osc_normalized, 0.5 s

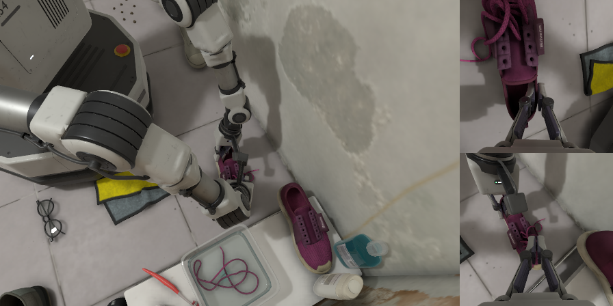R 643 -85 153, 2 60 -80, 98 14 13, 2. L 541 2 61, -12 -32 -94, -85 -46 26, 4. Camera 648 -360 947, -8 40 -91, 95 32 5

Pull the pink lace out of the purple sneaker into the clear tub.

[-0.046, -0.018, -0.255, -0.005, -0.022, -0.172, 0.99, 0.000, 0.000, 0.000, 0.000, 0.000, 0.000, 0.99]
